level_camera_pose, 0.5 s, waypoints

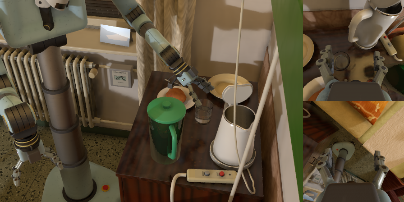R -346 833 669, 0 100 0, -83 0 -55, 104. L 217 911 1124, 65 65 -40, -46 -9 -88, 104. Camera 1075, -1 64 77, 100 1 0
R414708417500600500417500445104 L554728531565565460454491412104

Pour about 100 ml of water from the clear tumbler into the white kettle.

L543738540574567489487499401104
